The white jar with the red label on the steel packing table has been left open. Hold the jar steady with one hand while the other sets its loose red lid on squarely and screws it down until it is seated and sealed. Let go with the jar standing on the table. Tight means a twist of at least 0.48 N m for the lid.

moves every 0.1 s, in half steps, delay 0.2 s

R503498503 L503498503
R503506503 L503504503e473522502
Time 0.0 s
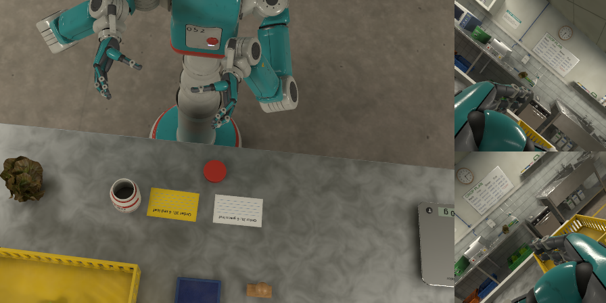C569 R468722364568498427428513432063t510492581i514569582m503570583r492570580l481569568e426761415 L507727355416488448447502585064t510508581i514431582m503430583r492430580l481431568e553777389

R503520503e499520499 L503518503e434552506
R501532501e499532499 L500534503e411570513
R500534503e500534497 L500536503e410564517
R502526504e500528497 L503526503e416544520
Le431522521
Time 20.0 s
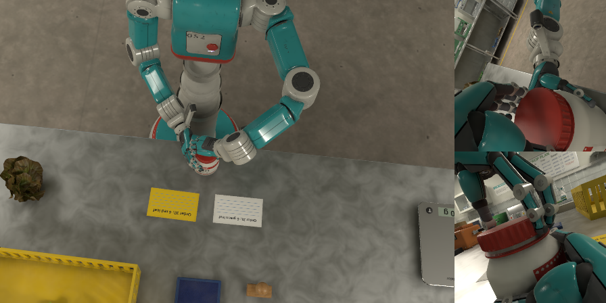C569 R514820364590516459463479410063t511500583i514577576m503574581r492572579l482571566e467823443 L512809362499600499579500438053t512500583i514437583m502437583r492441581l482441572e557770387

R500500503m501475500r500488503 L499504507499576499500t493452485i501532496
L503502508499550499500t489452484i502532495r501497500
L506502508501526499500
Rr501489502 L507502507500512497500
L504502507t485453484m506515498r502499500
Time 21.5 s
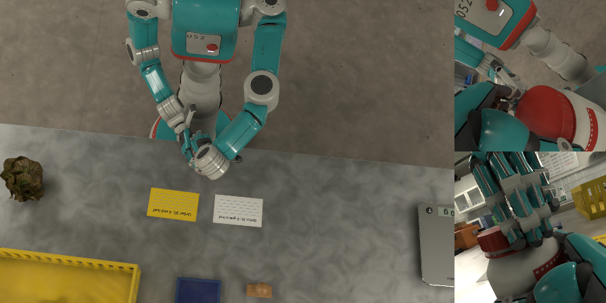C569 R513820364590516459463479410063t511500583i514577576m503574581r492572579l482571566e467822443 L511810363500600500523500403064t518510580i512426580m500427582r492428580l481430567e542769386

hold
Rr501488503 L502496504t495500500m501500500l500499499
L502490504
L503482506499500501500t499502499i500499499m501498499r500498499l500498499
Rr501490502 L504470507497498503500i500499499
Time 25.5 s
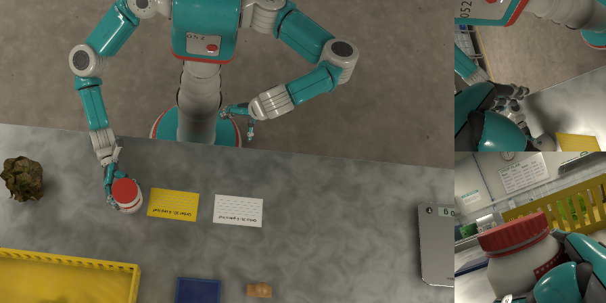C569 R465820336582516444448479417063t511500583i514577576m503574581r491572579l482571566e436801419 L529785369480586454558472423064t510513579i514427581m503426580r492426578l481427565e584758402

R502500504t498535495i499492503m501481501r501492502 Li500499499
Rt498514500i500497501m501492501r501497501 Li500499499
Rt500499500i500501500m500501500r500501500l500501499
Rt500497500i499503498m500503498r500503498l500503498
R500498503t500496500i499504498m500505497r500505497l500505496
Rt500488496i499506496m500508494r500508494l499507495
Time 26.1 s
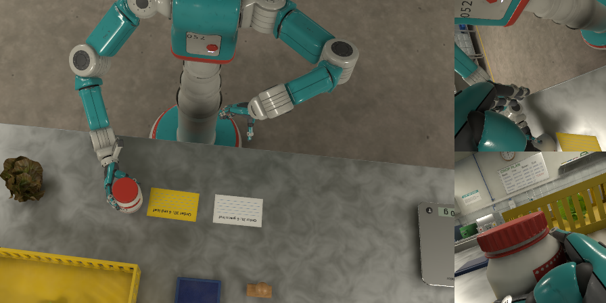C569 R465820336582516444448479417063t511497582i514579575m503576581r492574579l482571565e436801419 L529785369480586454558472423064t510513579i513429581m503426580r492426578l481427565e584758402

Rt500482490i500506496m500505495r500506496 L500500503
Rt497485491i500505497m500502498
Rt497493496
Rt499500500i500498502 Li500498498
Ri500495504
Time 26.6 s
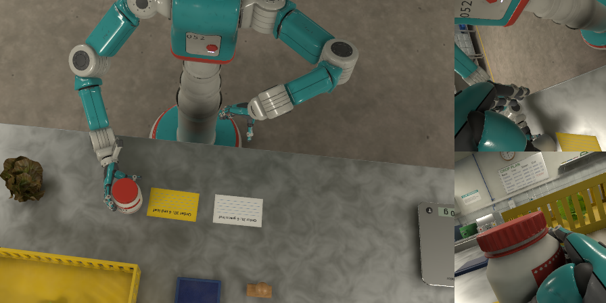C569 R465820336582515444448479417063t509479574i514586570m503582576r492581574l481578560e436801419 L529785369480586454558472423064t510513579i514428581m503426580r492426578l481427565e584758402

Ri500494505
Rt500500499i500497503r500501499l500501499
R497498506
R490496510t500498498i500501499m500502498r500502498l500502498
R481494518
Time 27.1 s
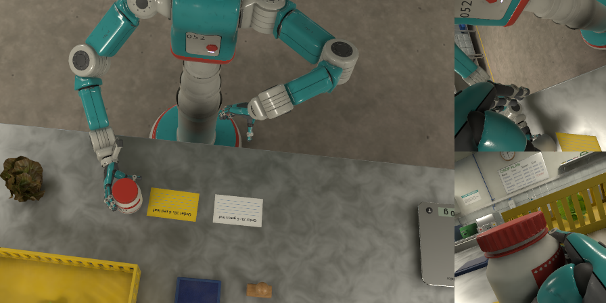C569 R464820337582515444448479417063t510481575i514581575m503581576r492582573l481579559e436801419 L529785369480586454558472423064t510513579i513428581m503426580r492426578l481427565e584758402

R471494525t500497498i500503497m500504497r500503498l499502497
R464490529502500504500r500503498
R459484532503500506500t500498498i500503498r500503498l499502498
R459476532507500510500m500501499
R460468531512500517500t500499499
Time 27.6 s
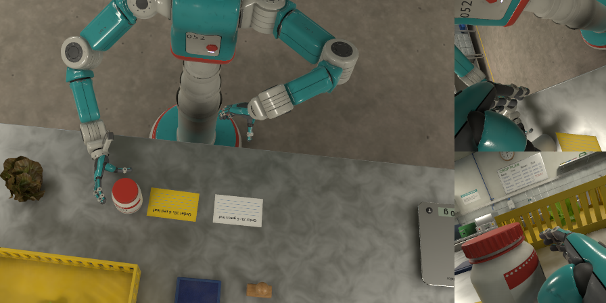C569 R456818342581518445448479417063t510478572i514584572m503585573r492585570l480580558e429797425 L529785369480586454558472423064t510513579i513428581m503426580r492426578l481427565e584758402

R461458530515500522500
R463452528516498526500
R468456528516498526500
R474462525515500522500
R482472519510500515500
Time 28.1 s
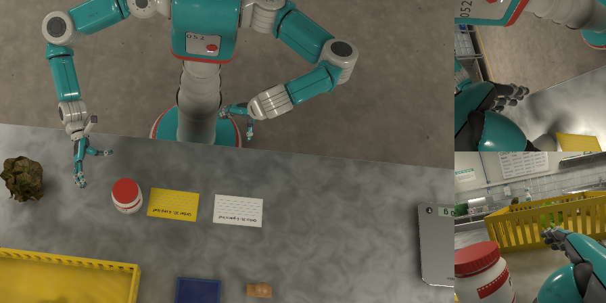C569 R445808350575543450453481414063t510477571i514586572m503586573r492586570l480582556e420782433 L529785369480586454558472423064t510513579i513427581m503426580r492426578l481427565e584758402

R488482513506500511500
R496490507
R502496504
R503500503500500500500
R503500503
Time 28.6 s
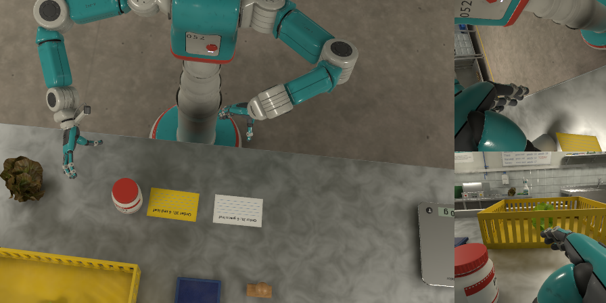C569 R442805352572550452454482413063t510477571i514586572m503586573r492586570l480582556e418775435 L529785369480586454558472423064t510513579i513427581m503426580r492426578l481427565e584758402

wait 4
R506500503 L503500503
hold
hold
L503498503
hold
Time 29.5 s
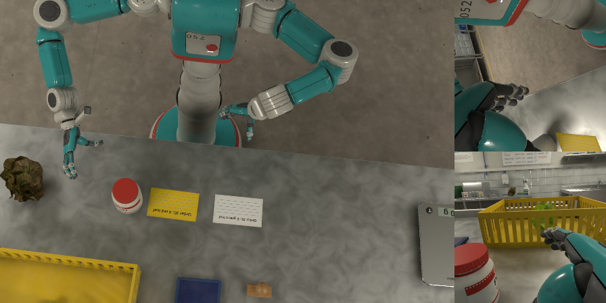C569 R442805352572550452454482413063t510477571i514586572m503586573r492586570l480582556e418775435 L529785369480586454558472423064t510513579i513427581m503426580r492426578l481427565e584758402

hold
hold
hold
hold
hold
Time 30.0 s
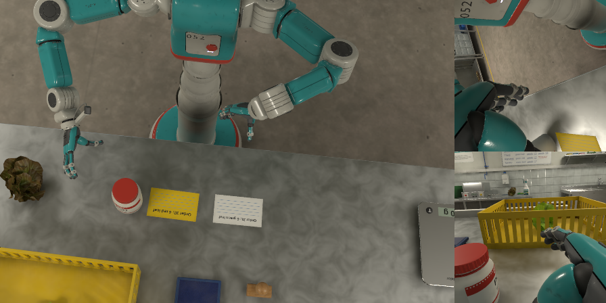C569 R442805352572550452454482413063t510477571i514586572m503586573r492586570l480582556e418775435 L529785369480586454558472423064t510513579i513427581m503426580r492426578l481427565e584758402

hold
hold
hold
hold
hold
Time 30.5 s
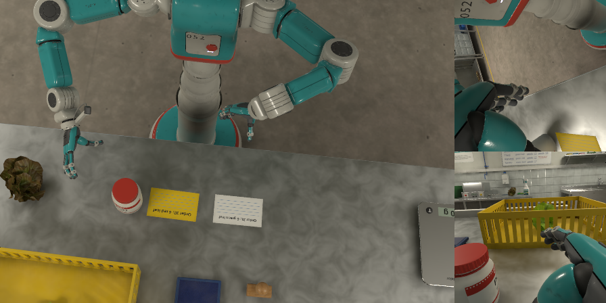C569 R442805352572550452454482413063t510477571i514586572m503586573r492586570l480582556e418775435 L529785369480586454558472423064t510513579i513427581m503426580r492426578l481427565e584758402

done
